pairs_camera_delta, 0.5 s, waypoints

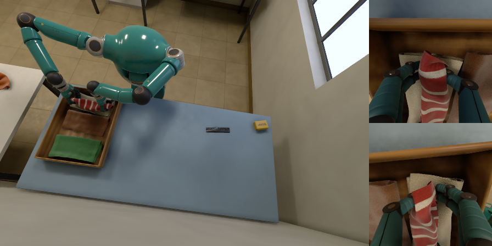R -737 -159 1147, -10 37 93, 16 -91 38, 22, tips 0 -20 145, 12 19 147, -12 20 146. L -528 -111 1154, -10 38 92, -17 91 -39, 23, tips 0 21 146, 12 -20 147, -12 -20 147. Base. Camera 1117, 10 -37 -92

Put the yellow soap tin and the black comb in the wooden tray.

R: position x=+0 y=+3 z=-3 grip=+40 thumb thumb_x=+0 thumb_y=-20 thumb_z=+0 index index_x=+0 index_y=+20 index_z=+0 middle middle_x=+0 middle_y=+19 middle_z=+0 | L: position x=+0 y=+0 z=-2 grip=+38 thumb thumb_x=+0 thumb_y=+19 thumb_z=+0 index index_x=+0 index_y=-19 index_z=+0 middle middle_x=+0 middle_y=-19 middle_z=+0
